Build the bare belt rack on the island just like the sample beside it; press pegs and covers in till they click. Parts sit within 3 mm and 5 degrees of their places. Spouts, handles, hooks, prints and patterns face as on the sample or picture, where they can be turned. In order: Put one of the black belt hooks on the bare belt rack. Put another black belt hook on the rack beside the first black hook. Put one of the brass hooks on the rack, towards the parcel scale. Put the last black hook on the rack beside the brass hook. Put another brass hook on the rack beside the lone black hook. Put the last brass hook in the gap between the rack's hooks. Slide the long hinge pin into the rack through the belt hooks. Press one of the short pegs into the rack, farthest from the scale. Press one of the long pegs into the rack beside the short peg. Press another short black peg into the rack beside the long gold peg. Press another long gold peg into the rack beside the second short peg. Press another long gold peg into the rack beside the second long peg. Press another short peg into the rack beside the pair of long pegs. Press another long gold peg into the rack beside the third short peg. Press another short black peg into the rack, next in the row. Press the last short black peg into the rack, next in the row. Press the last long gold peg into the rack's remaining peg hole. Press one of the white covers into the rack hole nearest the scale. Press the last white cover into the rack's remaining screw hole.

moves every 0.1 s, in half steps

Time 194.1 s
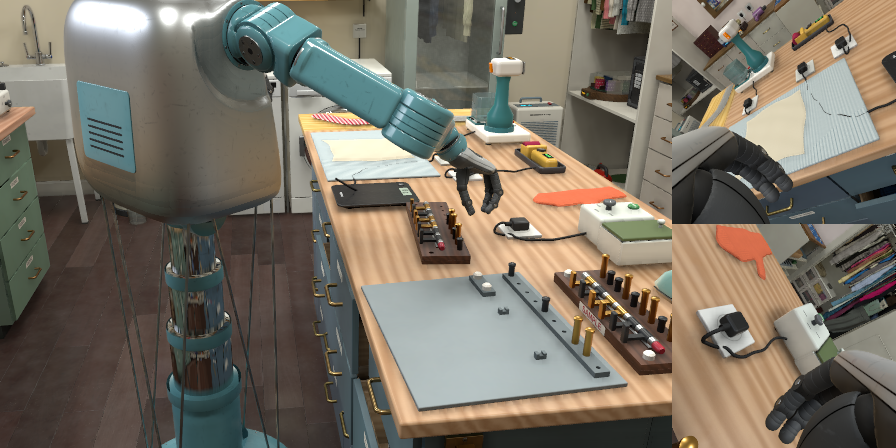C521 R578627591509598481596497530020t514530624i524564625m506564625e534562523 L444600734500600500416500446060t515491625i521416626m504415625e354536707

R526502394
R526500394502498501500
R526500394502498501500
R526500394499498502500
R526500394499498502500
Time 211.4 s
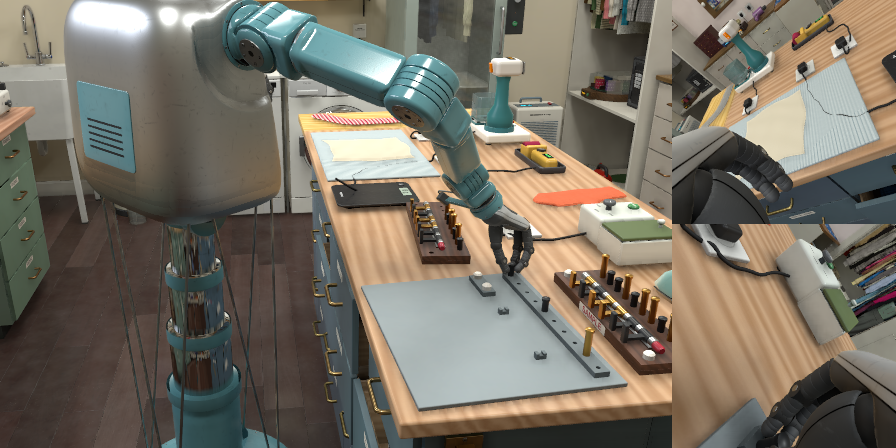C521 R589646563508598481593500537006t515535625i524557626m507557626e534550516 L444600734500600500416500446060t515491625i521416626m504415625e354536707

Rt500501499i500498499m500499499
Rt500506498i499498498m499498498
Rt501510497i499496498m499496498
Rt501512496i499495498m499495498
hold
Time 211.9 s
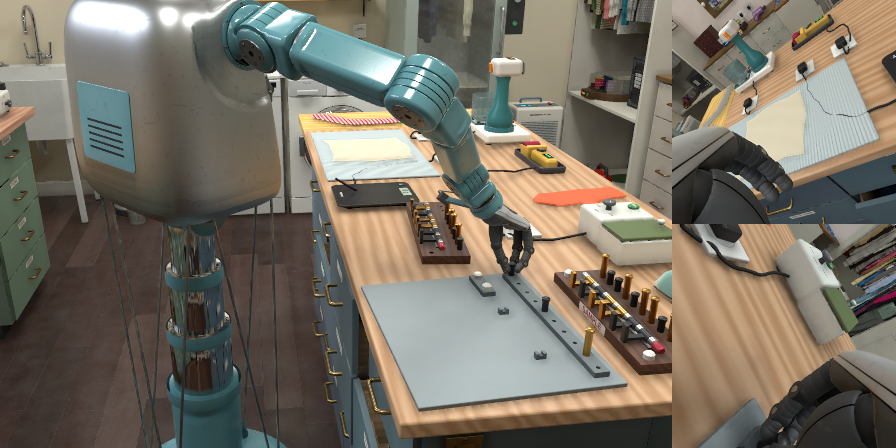C521 R589646563508598481593500537003t515537624i524555625m506556625e534550516 L444600734500600500416500446060t515491625i521416626m504415625e354536707

Ri499495498m500494497
hold
hold
R500496500
R500492500
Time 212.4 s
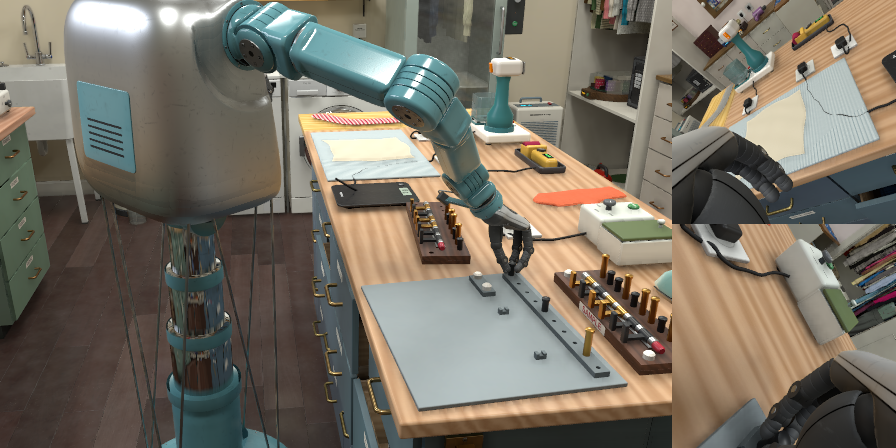C521 R589646563508598481593500537003t515538624i524554625m506556625e534550516 L444600734500600500416500446060t515491625i521416626m504415625e354536707

R500486500
R499480502
R498466503
R497454510
R492446536500502500500
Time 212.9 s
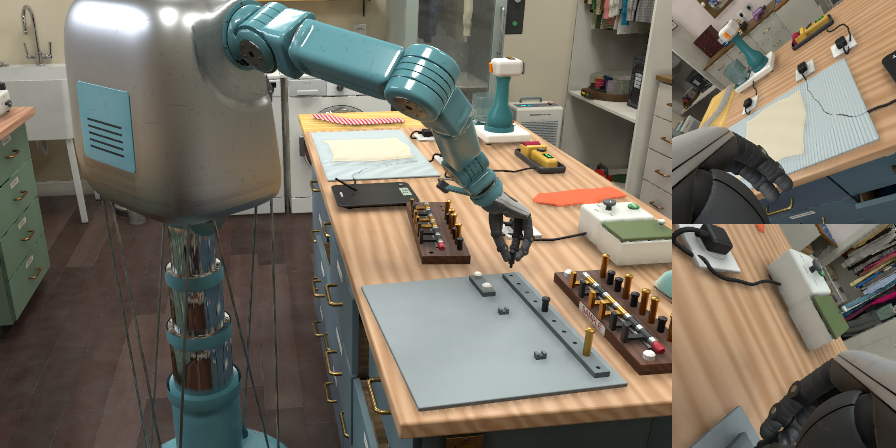C521 R588640563508598481593500537003t515538624i524554625m506556625e534545514 L444600734500600500416500446060t515491625i521416626m504415625e354536707

R486444561500504500500
R480454584
R476466596500504500500e520530541
R474478602
R474486606501504498500
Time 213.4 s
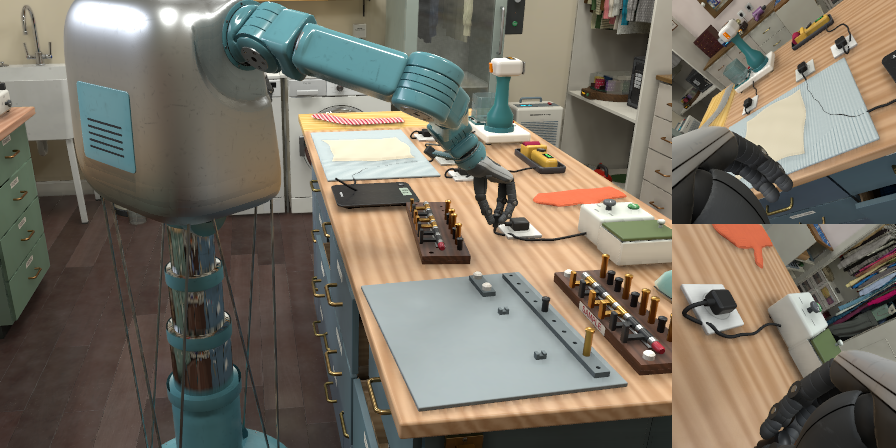C521 R583627586508598481594499534003t515538624i524554625m506556625e538550522 L444600734500600500416500446060t515491625i521416626m504415625e354536707

R473494608501504498500
R474496609501504498500
R474498609501504498500
R473498611501504498500
R471500610500504497500
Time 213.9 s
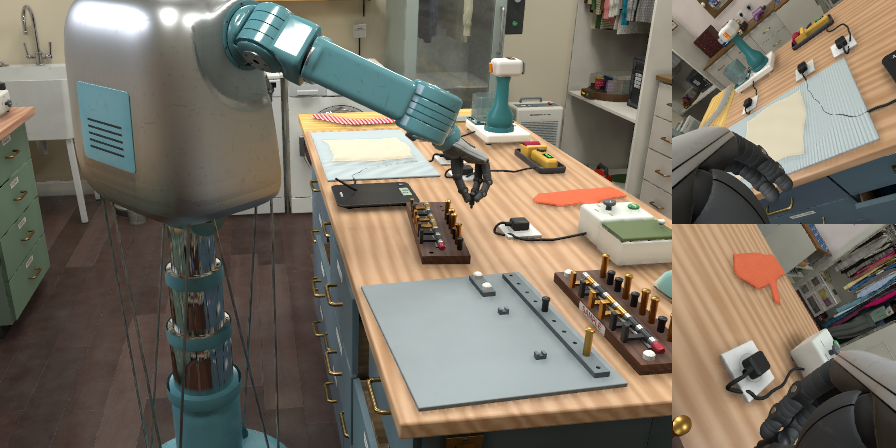C521 R577626612508598481595498531003t515538624i524554625m506556625e541565544 L444600734500600500416500446060t515491625i521416626m504415625e354536707

R473502608500504497500
R473504608501504498500e490522608
R475510605501504498500
R479532585
R483554562500502500500
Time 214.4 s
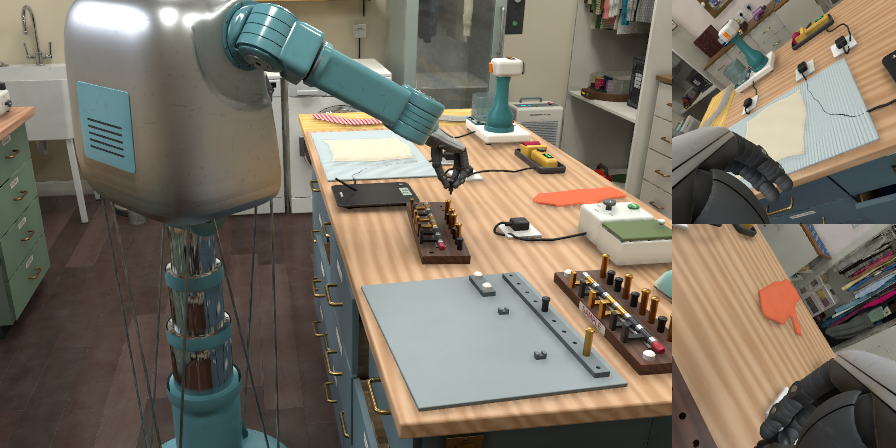C521 R569630642508598480596497527003t515538624i524554625m506556625e537572572 L444600735500600500416500446060t515491625i521416626m504415625e354536707

R491558530
R497550508
R501530498
R501510498
R500502500
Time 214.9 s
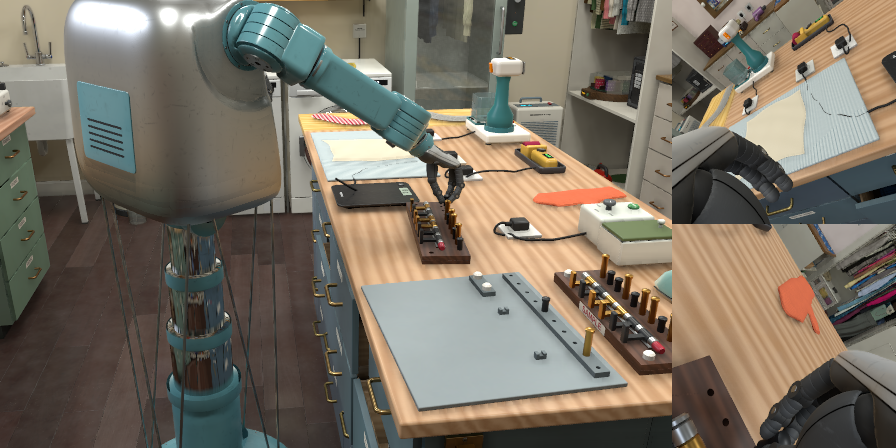C521 R568640646508598480596497526003t515538624i524554625m506556625e533576578 L444600734500600500416500446060t515491625i521416626m504415625e354536707

hold
R500502500
R499508502
R498516503
R499518502
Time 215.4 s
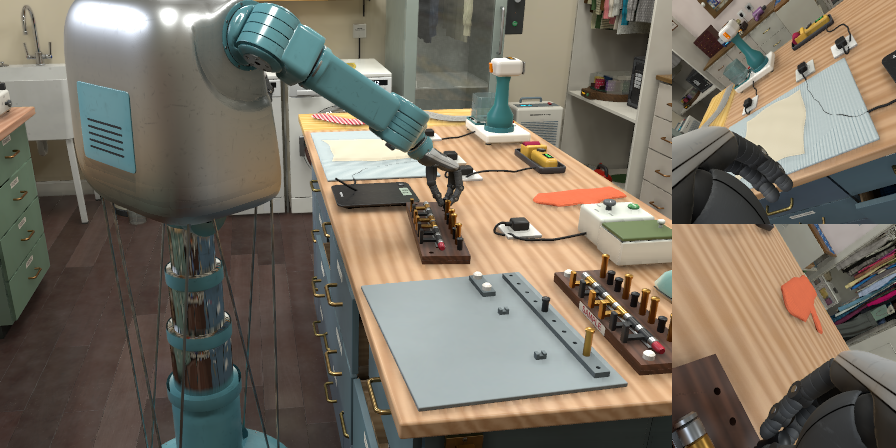C521 R568642647508598481596497526003t515538624i524554625m506556625e532576578 L444600734500600500416500446060t515491625i521416626m504415625e354536707

R500516500
R501514498
R498512499
hold
hold
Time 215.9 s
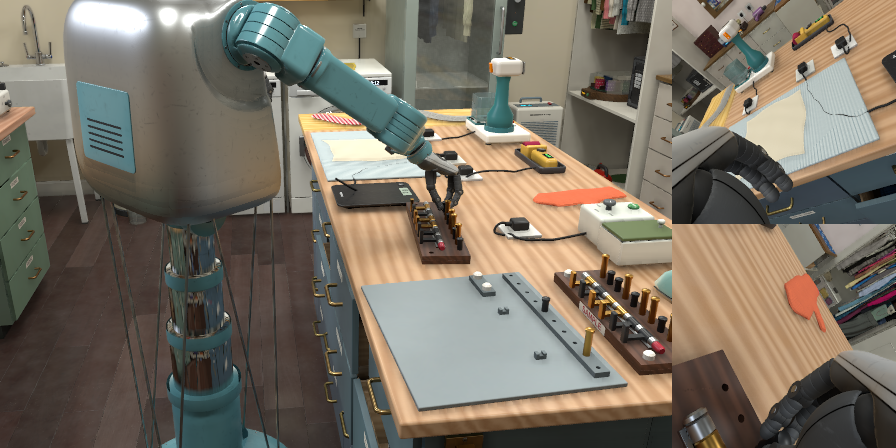C521 R568644647509598481596497526002t515538624i524554625m506556625e531577579 L444600734500600500416500446060t515491625i521416626m504415625e354536707

hold
R501510496t501514496i498493498m500493497
R499514494t501515495
R500518493i498492497
R500524493
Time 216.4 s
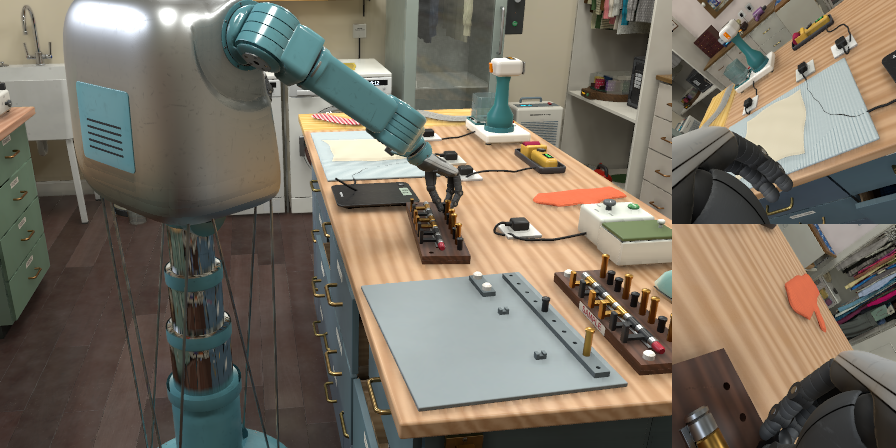C521 R568645647509598481596496526001t515538624i524553625m507556625e531578579 L444600734500600500416500446060t515491625i521416626m504415625e354536707

R500530493
R499534492
R499532492
hold
hold
hold
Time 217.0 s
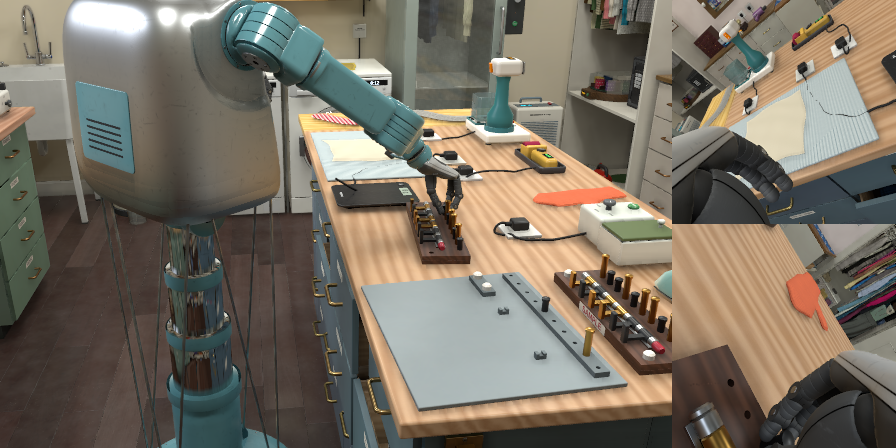C521 R568647646509598481596496526001t514538624i524552624m507556625e530579579 L444600734500600500416500446060t515491625i521416626m504415625e354536707

R500510497t501508498i499497499m499496499
R500498500t501500500i500500501m500499500
R502496501t500499500i500501500m500501500
R500496500t500499499i500501499m501501499e504492501
R500494500t500499499i500502499m500502499
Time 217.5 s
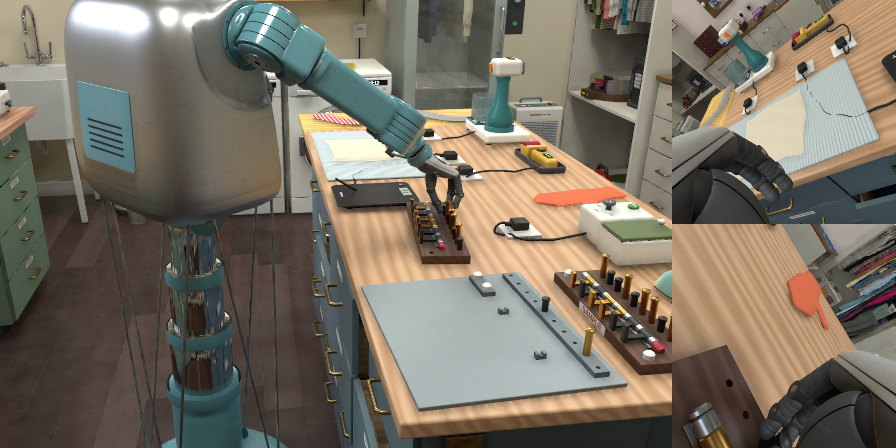C521 R568646646508598480596497526005t514536624i525555625m507558625e531578579 L444600734500600500416500446060t515491625i521416626m504415625e354536707

R500488500t500498500i500503500m500502500
R500474500t500493501i500509501m500506500
R501458496t501494501i499510501m500507500
R506442477i499508500
R511434454t501499500i499502500m500501500
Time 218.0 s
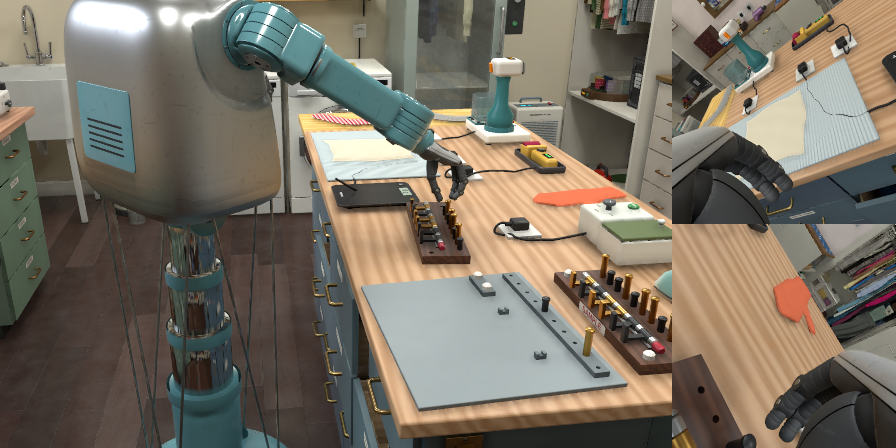C521 R569636643509598481596497527021t515529624i524565625m507566625e534575575 L444600735500600500416500446060t515491625i521416626m504415625e354536707

R517444431499498502500
R520460413e531470411
R522476403499498502500e524468404
R523484399499498502500e514466400
R523490394499498502500
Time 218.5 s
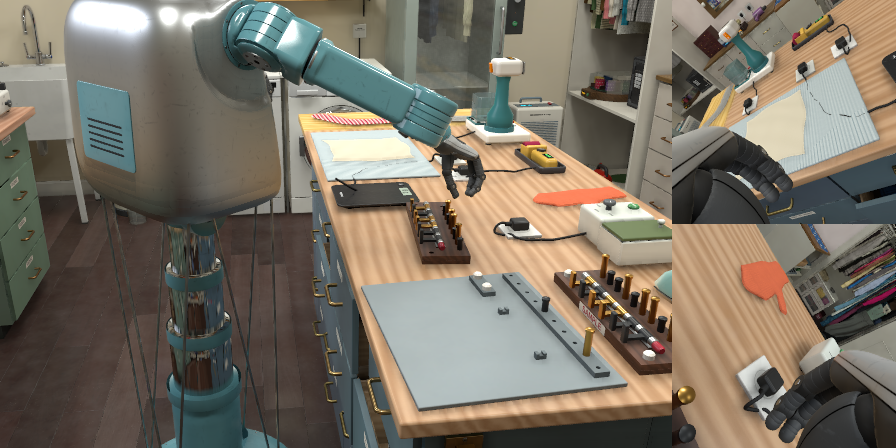C521 R574627619508598481596498529020t515530624i524564625m507565625e541567551 L444600735500600500416500446060t515491625i521416626m504415625e354536707

R525496392499498502500
R525500392499496502500
R523500394
R523500394502498501500
R525502392502498501500
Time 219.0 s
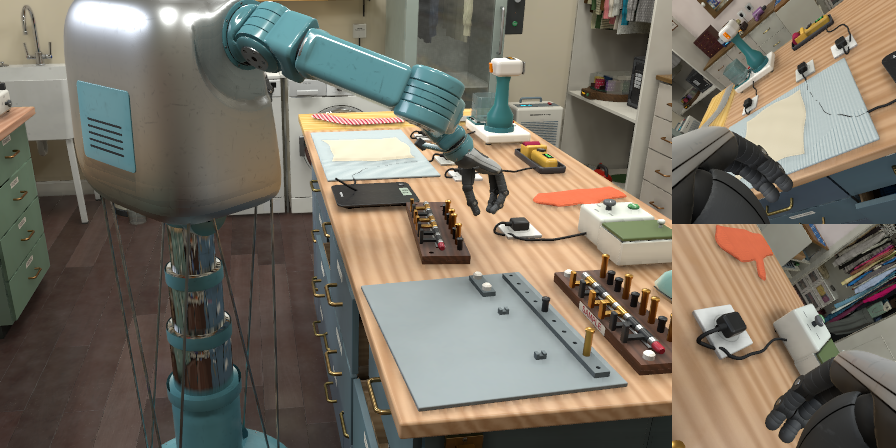C521 R580627593508598481595498531020t515530624i524564625m507565625e539555526 L444600734500600500416500446060t515491625i521416626m504415625e354536707

R525502392499496502500
R523500394
R525500392499498502500
R525504392500498500500
R523506394500498500500
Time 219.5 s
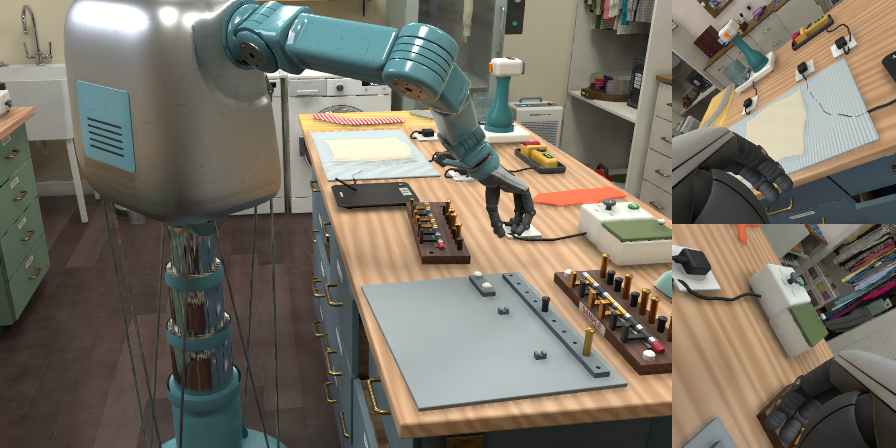C521 R587627561508598481594499534020t515530624i524564625m507565625e533538511 L444600734500600500416500446060t515491625i521416626m504415625e354536707

R523506394499498502500
R523510399499496502500
R523514401
R523522406500498500500
R520530413500498500500
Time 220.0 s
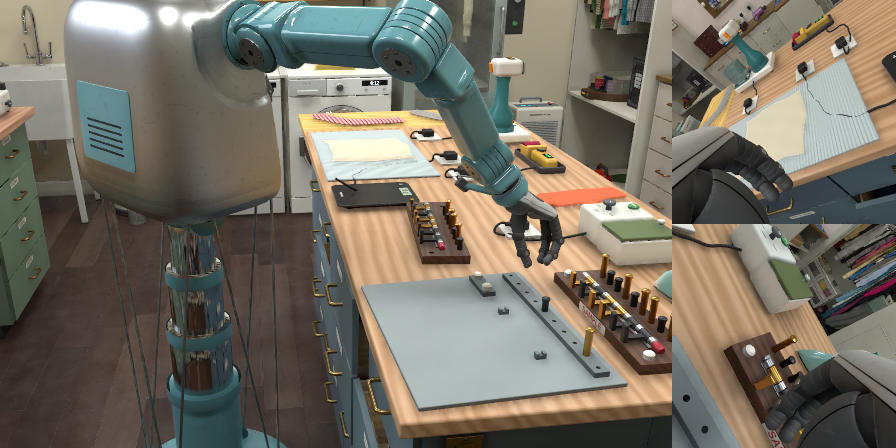C521 R592630537508598481593500536020t515530624i524564625m507565625e529529507 L444600734500600500416500446060t515491625i521416626m504415625e354536707

R514536439
R506536467
R503522490500500500500
R501508498
hold
hold
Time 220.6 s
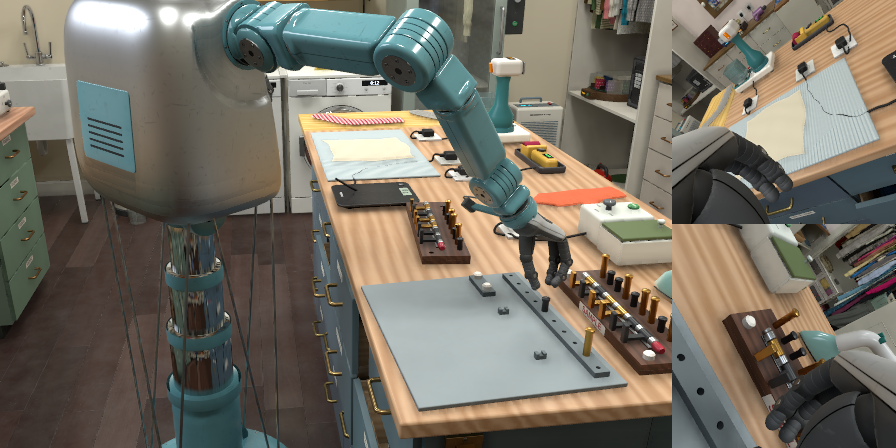C521 R594637528508598481593500537020t515530624i524564625m507565625e530533507 L444600735500600500416500446060t515491625i521416626m504415625e354536707

R501518496
R503534492
R505540493
R505538493t500503500i500497500m500498500
R502526497t500505500i500495500m500496500
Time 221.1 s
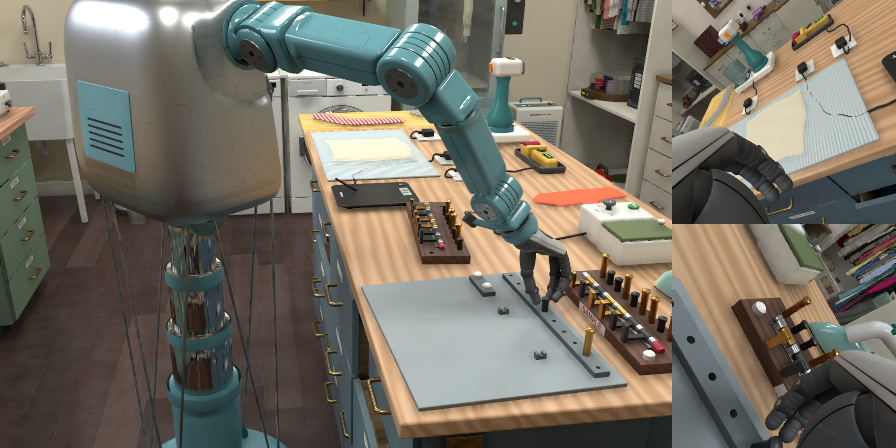C521 R595644527507598481593500537020t515530624i524564625m507564625e531539509 L444600734500600500416500446060t515491625i521416626m504415625e354536707

R500512497t500505500i500495500m500496500
Rt500504500i500495500m500496500
Rt500504500i500495500m500495500
Rt500504500i500495500
Rt500501500i500494500m500495500
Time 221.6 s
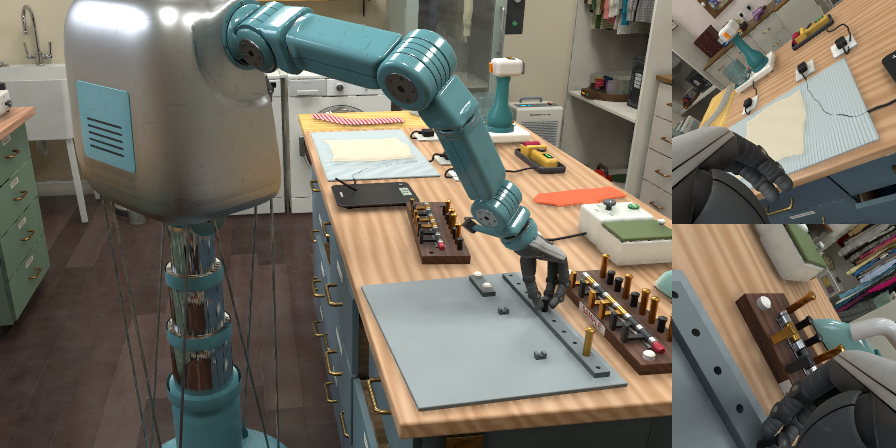C521 R595646526508598481593500537006t515536625i524557626m507558625e531540510 L444600734500600500416500446060t515491625i521416626m504415625e354536707

Rt500503499i500498499m499499499
Rt501508497i499498498m499498498
Rt501512496i499497498m499497498
Ri499496498m500496498
Ri499495498m500495498
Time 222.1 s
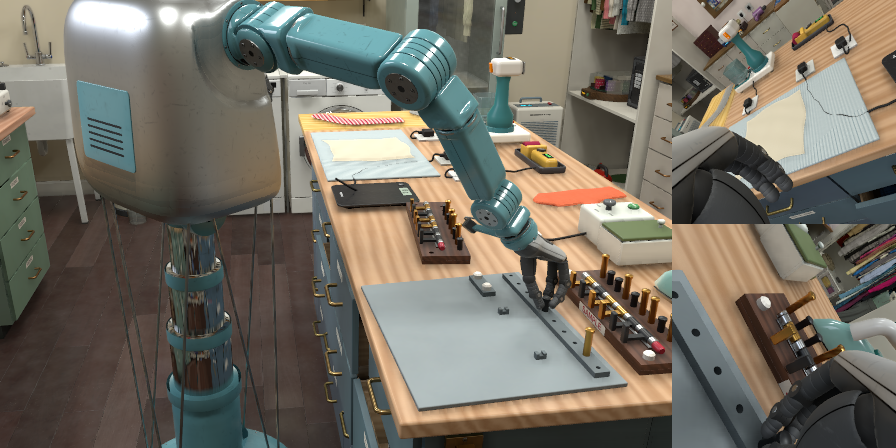C521 R595646526508598481593500537003t515538624i524556625m506557625e531540510 L444600734500600500416500446060t515491625i521416626m504415625e354536707

hold
hold
R500496500
R500492500
R500486500
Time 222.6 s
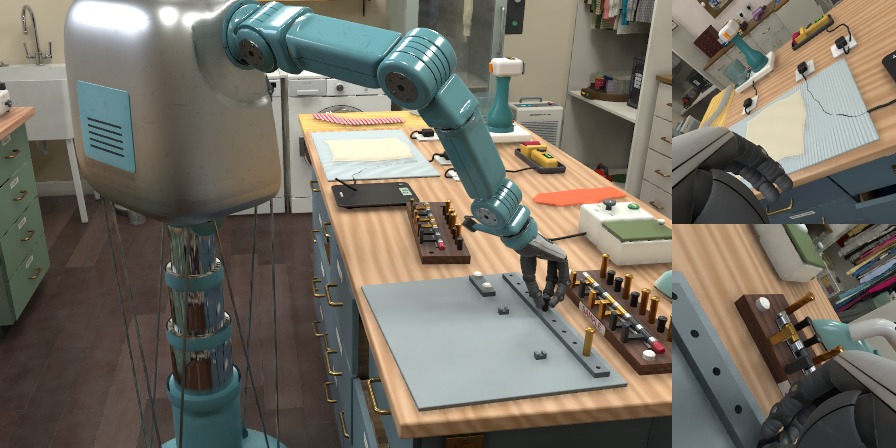C521 R595646526508598481593500537003t515538624i524555625m506557625e531539509 L444600734500600500416500446060t515491625i521416626m504415625e354536707

R500480500
R499468504
R497458510
R494450533
R487448557500502500500
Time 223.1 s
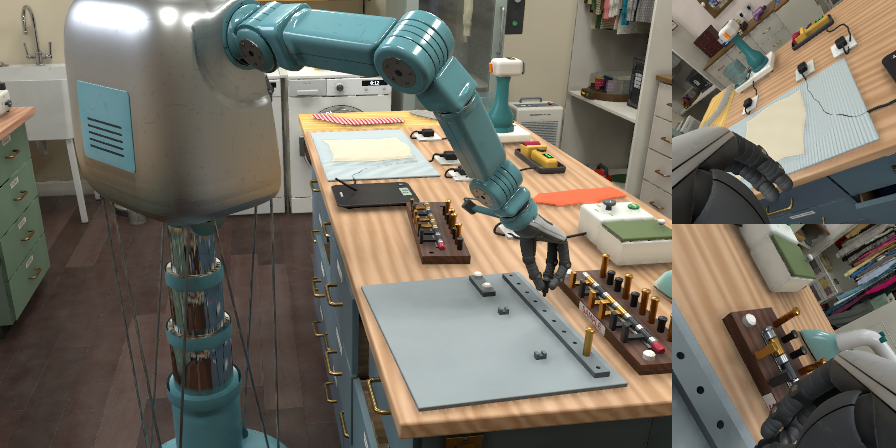C521 R595636529508598481593500537003t515538624i524555625m506557625e530532507 L444600734500600500416500446060t515491625i521416626m504415625e354536707

R482456578
R481466589500502500500
R479476595
R478484600501502498500
R479490603501504498500
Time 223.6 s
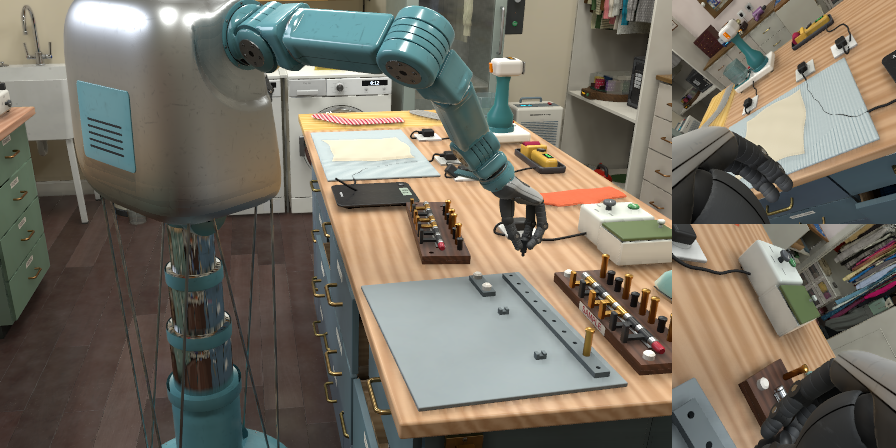C521 R589628553508598481594499535003t515538624i524555625m506557625e531533508 L444600734500600500416500446060t515491625i521416626m504415625e354536707

R479494603
R478496604
R478498604500502500500
R478498604501504498500e525558555
R477500606e525554565
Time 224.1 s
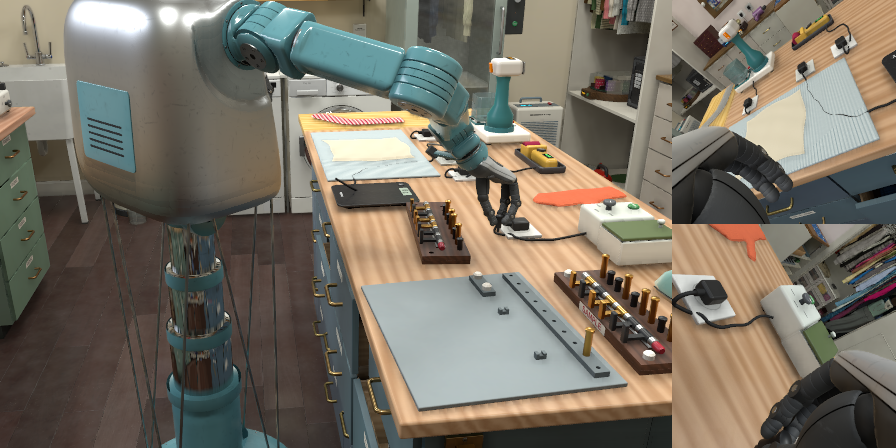C521 R583627581508598481595499532003t515538624i524555625m506557625e536548519 L444600734500600500416500446060t515491625i521416626m504415625e354536707

R478498607501502498500
R478500604
R478500604500502500500
R477500606501502498500
R477500606501502498500
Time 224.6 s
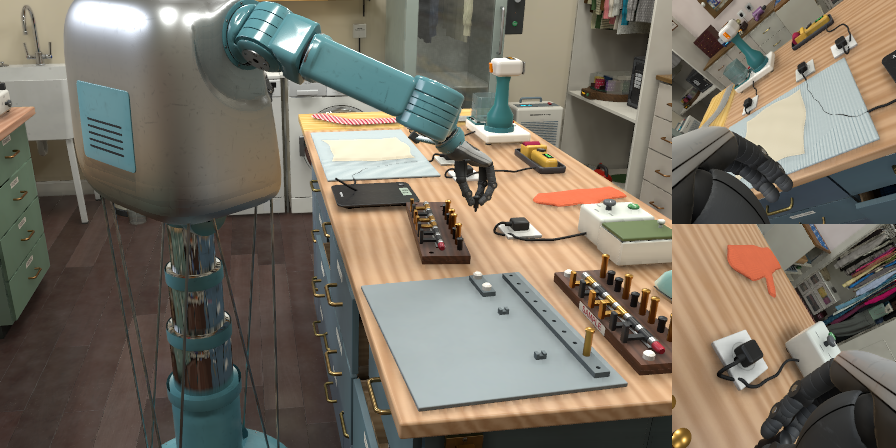C521 R577626609508598481595498530003t515538624i524555625m506557625e541562540 L444600734500600500416500446060t515491625i521416626m504415625e354536707

R478502604501502498500
R478504604500504497500e496528603
R478508604
R478512600500502500500
R479520595500502500500
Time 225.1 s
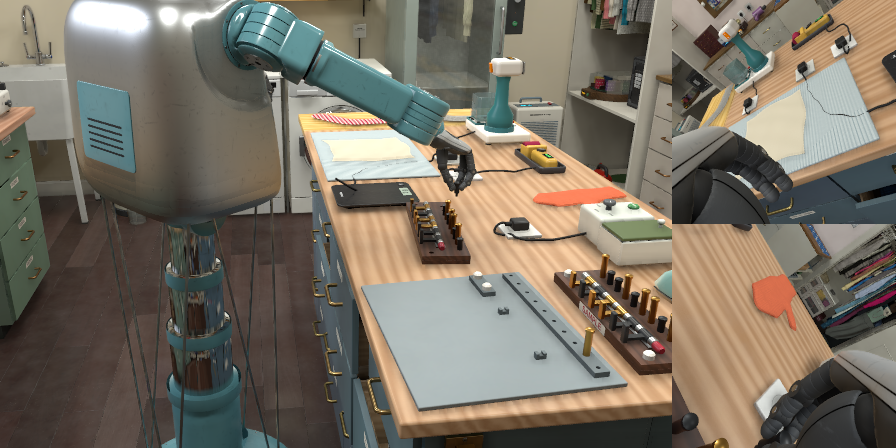C521 R571628637508598481596497528003t515538624i524555625m506557625e539570567 L444600735500600500416500446060t515491625i521416626m504415625e354536707

R480534587501502498500
R483546576
R490548549t499509497
R497542522
R499528504
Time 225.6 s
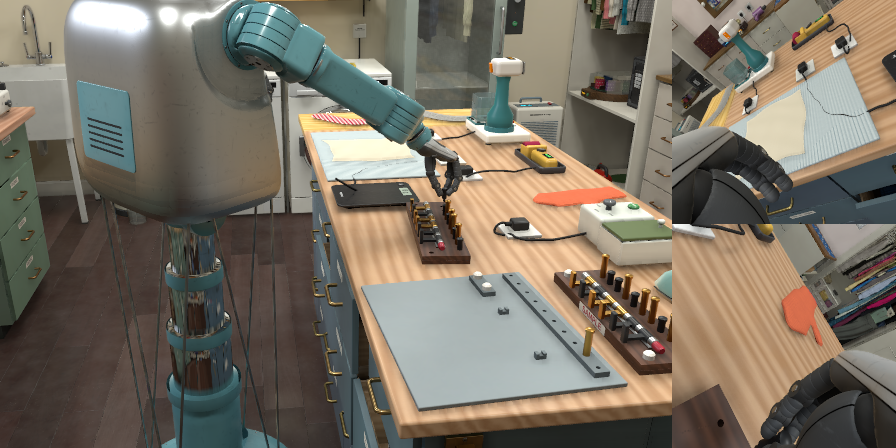C521 R568638654509598480596497527003t515538624i524555625m506557625e530575585 L444600735500600500416500446060t515491625i521416626m504415625e354536708

hold
hold
hold
R497510500
R497518500
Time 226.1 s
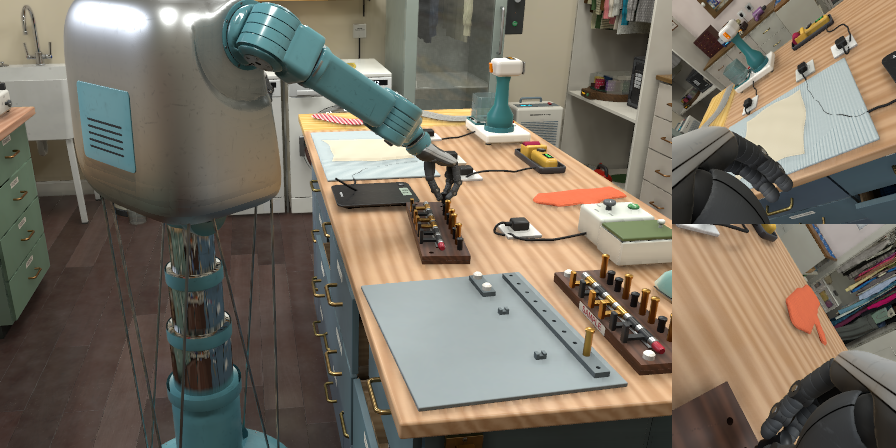C521 R567641654509598481596497527003t515538624i524555625m506557625e529575586 L444600734500600500416500446060t515491625i521416626m504415625e354536707

R499520502
R499516502
R498514499
R500510497
R500508497
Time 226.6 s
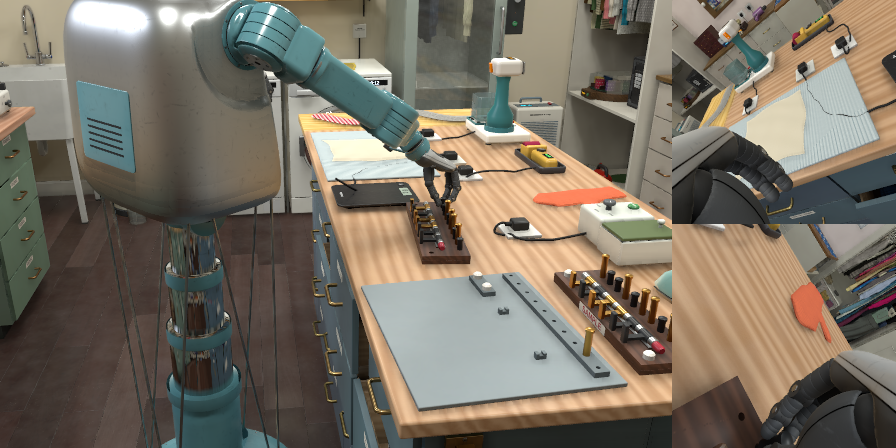C521 R567644654509598481596496527003t514538624i524555625m506557625e528577587 L444600734500600500416500446060t515491625i521416626m504415625e354536707

hold
R500506500
hold
Rt502511496i499495498m500494497
R500508497t502513495i498494498m500492496
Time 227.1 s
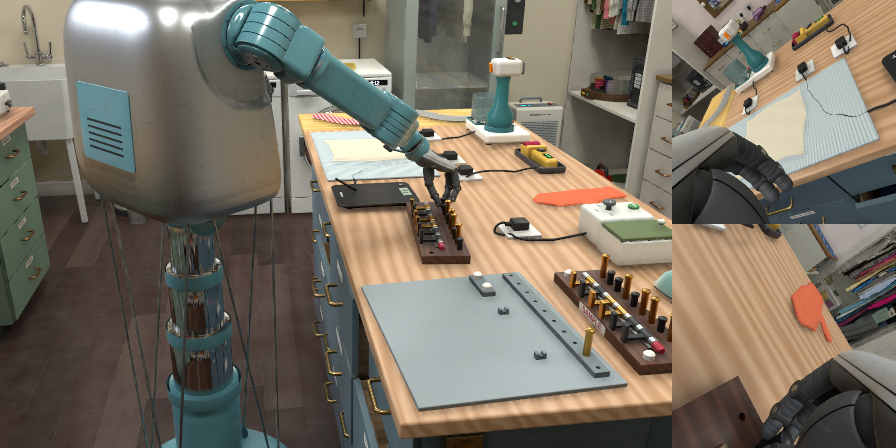C521 R567645654509598481596496527002t514538624i524554625m507557624e528577587 L444600734500600500416500446060t515491625i521416626m504415625e354536707

R501514496t502514495
R501518496m499493497
R499524494
R500530493
R499534492
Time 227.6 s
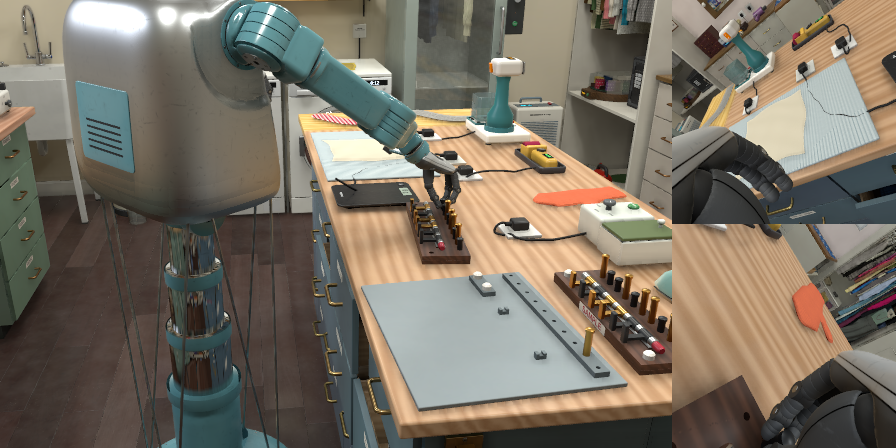C521 R567646654510598482596495527002t514538624i523554625m506556624e527577587 L444600734500600500416500446060t515491625i521416626m504415625e354536707

R500532490
hold
hold
hold
R501510496t501507498i500497499m500497499e502496504
R500498500t500499500i500499500m500499500
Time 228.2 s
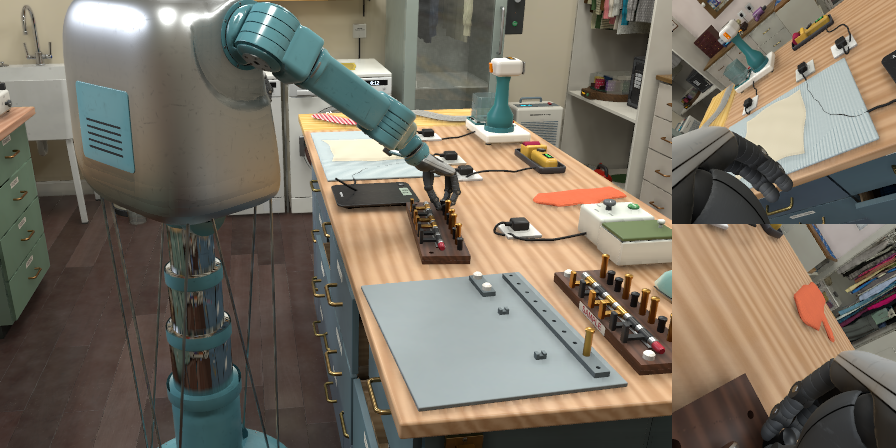C521 R567647654510598482596496527002t514539623i523554625m506556624e527577587 L444600734500600500416500446060t515491625i521416626m504415625e354536707

R502496501i500501500m500501500
R500494500t500499500i499502500m500502500
R498492499t500499500m500502500
R501488498t500498500i500503500m500502500
R502474497t501495500i500507500m500505500
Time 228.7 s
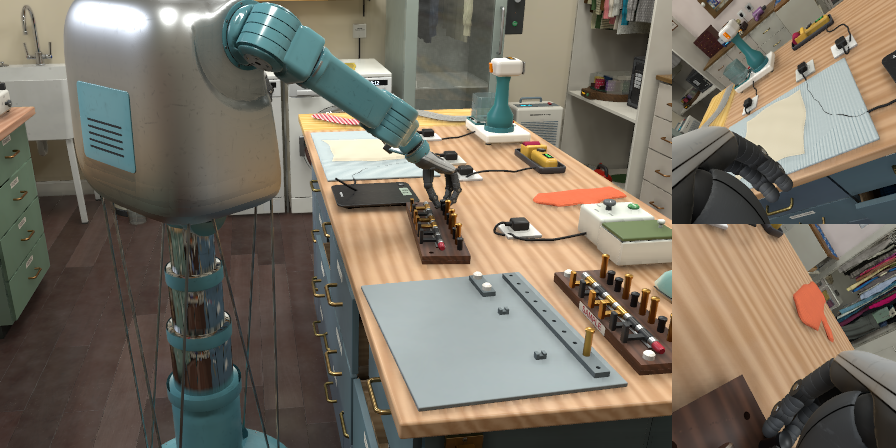C521 R567645654509598481596496527008t514536624i523557625m506559625e528577587 L444600734500600500416500446060t515491625i521416626m504415625e354536707

R503458490t501495500i500508500m500506500
R506444467t501495500i500507500m501503500
R512438442i500502500
R517448421499498502500
R520462409m500500501e537474406
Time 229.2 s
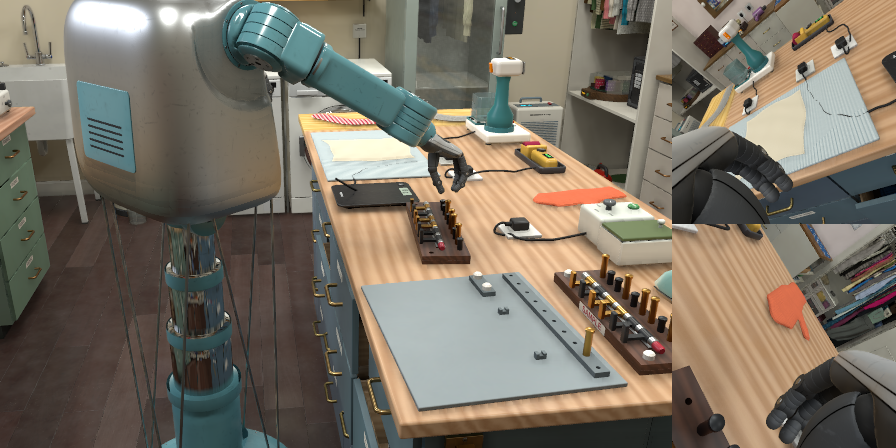C521 R570632643509598481596496527020t515529624i523565625m507564625e536573573 L444600734500600500416500446060t515491625i521416626m504415625e354536707

R522474400
R521482397499498502500
R521488395
R523492391499498502500
R524496390
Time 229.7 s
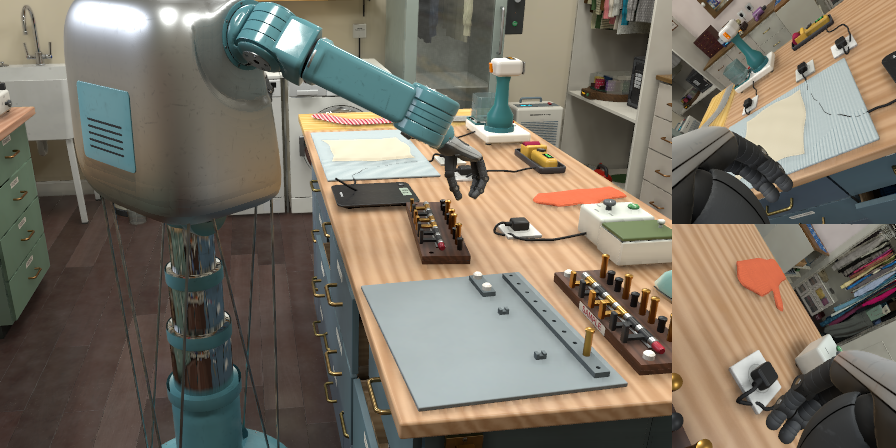C521 R575627615509598481596497529020t515529624i523565625m507564626e541565545 L444600734500600500416500446060t515491625i521416626m504415625e354536707

R521498390499498502500
R521500390
R522502389500498500500
R524500390
R523500391499498502500
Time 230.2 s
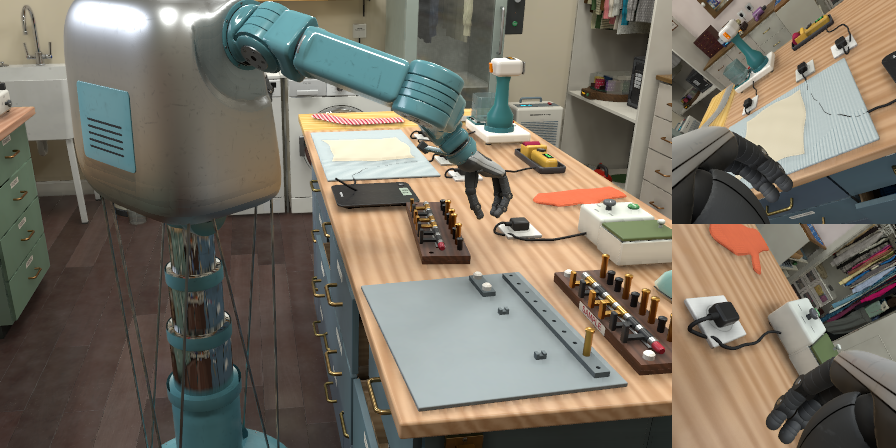C521 R581627585509598481595497531020t515529624i523565625m507564626e537551521 L444600734500600500416500446060t515491625i521416626m504415625e354536707

R523500391
R524500390499498502500
R522500389
R522500389502498501500
R524500390
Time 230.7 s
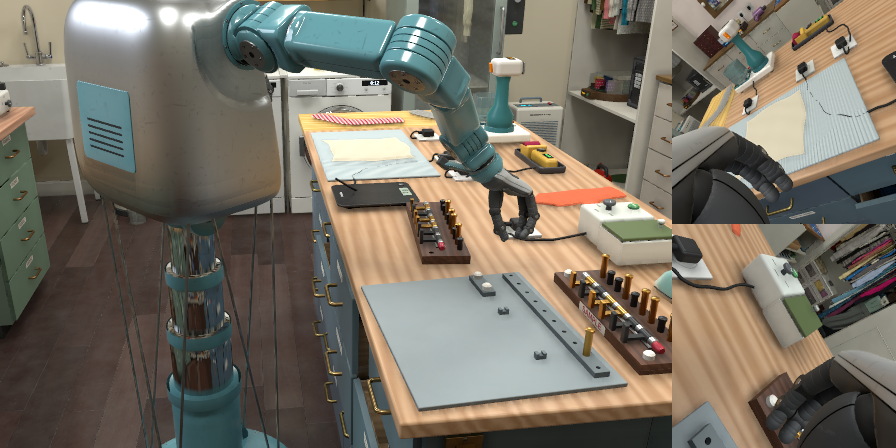C521 R587627556508598481594499533020t515529624i523565625m507564626e531533509 L444600734500600500416500446060t515491625i521416626m504415625e354536707

R524500390500498500500e477460477
R521502390
R523502391500498500500
R523502391499498502500
R523502391499498502500
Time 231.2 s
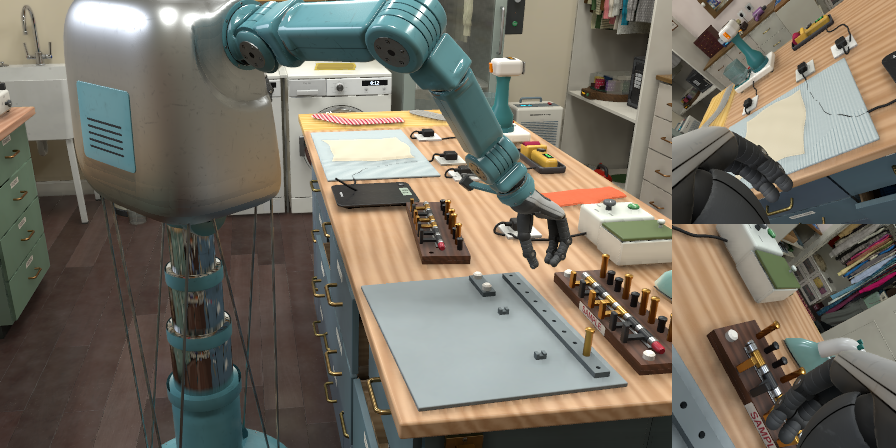C521 R593627529508598481594499535020t515529624i523565625m507564626e526525504 L444600734500600500416500446060t515491625i521416626m504415625e354536707

R522504393
R522504396500498500500
R520508399
R518514405500498500500
R515520427
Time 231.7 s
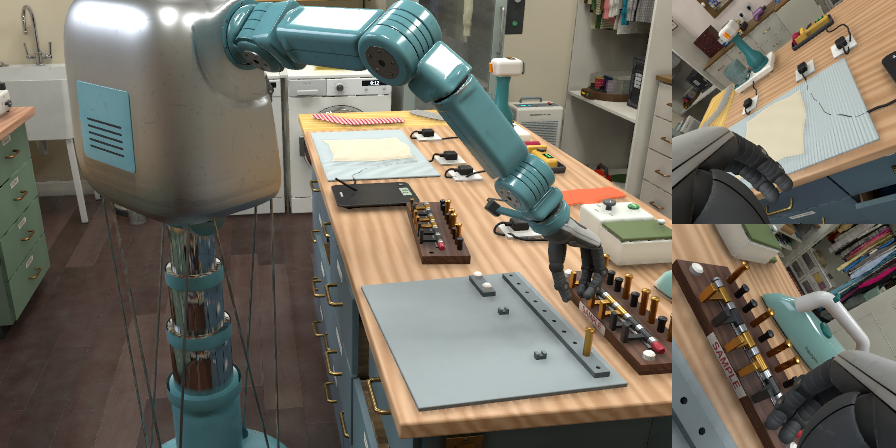C521 R599629498508598482593500536020t515529624i523565625m507564626e524531501 L444600734500600500416500446060t515491625i521416626m504415625e354536707

R509520453
R505512476497500500500
hold
hold
hold
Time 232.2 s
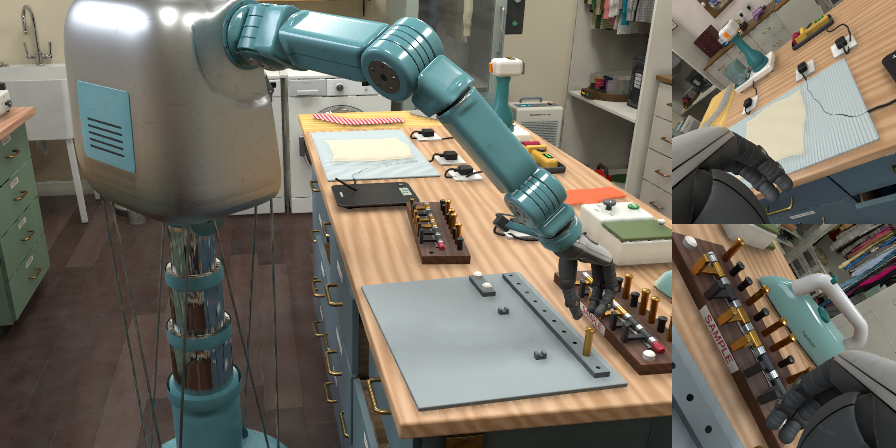C521 R600631492507598481593500537020t515529624i523565625m507564626e525535503 L444600735500600500416500446060t515491625i521416626m504415625e354536707

R501522496
R503540492
R507544493
R507538490t500502501i500499501m500497500
R503526492t500504501i500497501m500494500
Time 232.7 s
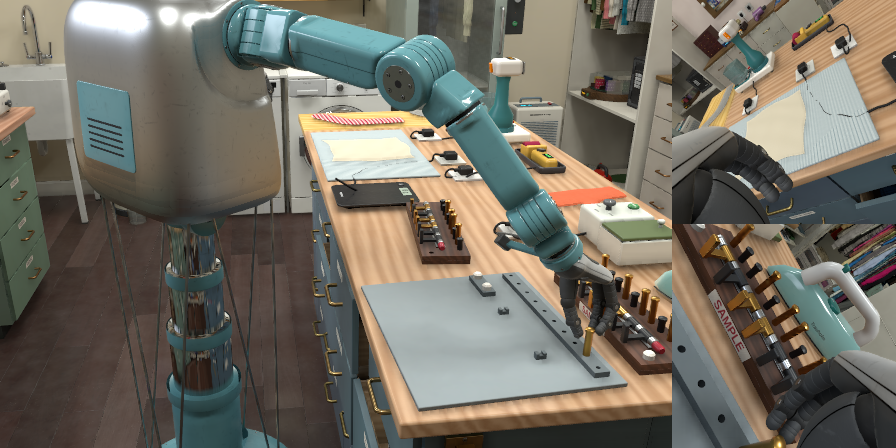C521 R601640490508598481593500537020t515529624i523565625m507563626e532542510 L444600734500600500416500446060t515491625i521416626m504415625e354536707

R500514497500500500500t500504500i500496500
Rt500506500i500494500m500494500
Rt500506500i500494500m500494500
Ri500494500m500494500
Rt500502499i500493499m500499499
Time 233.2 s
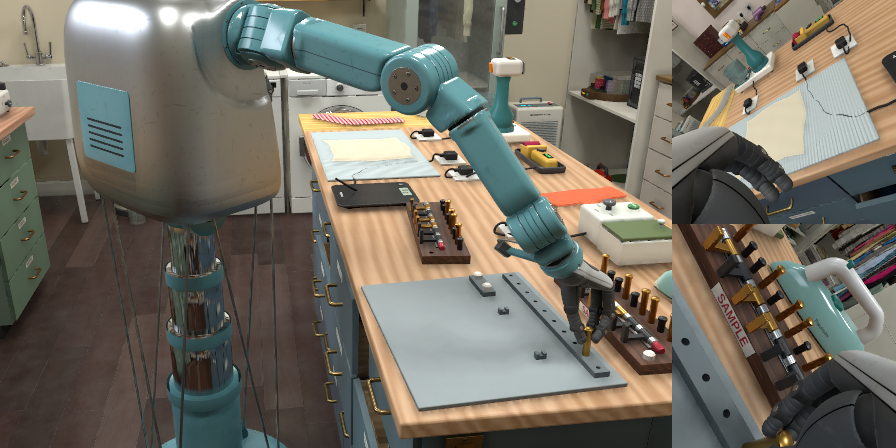C521 R601642490508598481593500537006t515536625i524557626m507555626e533544512 L444600734500600500416500446060t515491625i521416626m504415625e354536707

Rt500504499i500498499m500498499
Rt501509497i500497499m499496498
Rt501511497m499495498
Ri499496498
Ri498494498
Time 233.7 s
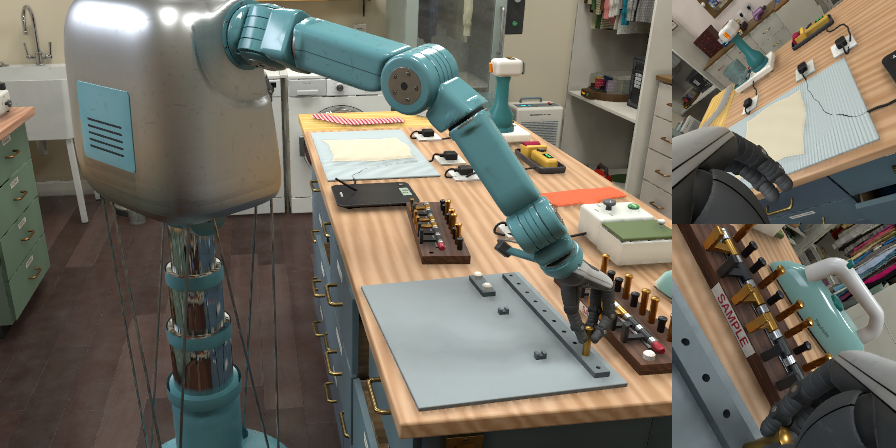C521 R601642490508598481593500537002t515538624i525557626m506553625e533544512 L444600734500600500416500446060t515491625i521416626m504415625e354536707

Rt501507498
hold
R500496500
R500492500
R500488500
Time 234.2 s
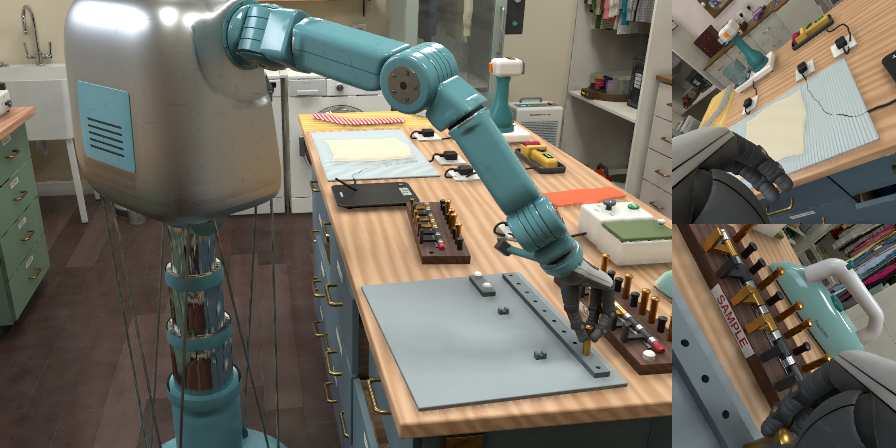C521 R601641490508598481593500537002t515538624i524557626m506553625e532543511 L444600734500600500416500446060t515491625i521416626m504415625e354536707

R500482500
R497470505
R494458513
R493454534500502500500t501509497i498492497
R490452556t501507497i498493497m500498499
